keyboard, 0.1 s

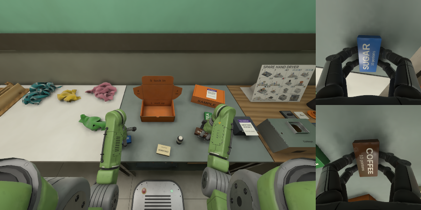R 303 680 323, -9 99 5, -47 0 -88, 47, tips 18 -34 146, 18 29 146, -18 30 146, -18 -33 146. L -226 684 278, -10 99 -2, 20 0 -98, 42, tips 19 30 146, 18 -29 146, -18 -29 146, -18 29 146. Base. Head 0 50. Camera 700, 0 76 65, 100 0 0

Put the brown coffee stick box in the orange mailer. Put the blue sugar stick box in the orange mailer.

R> a4 r16 w3 e1 x15 L> x15
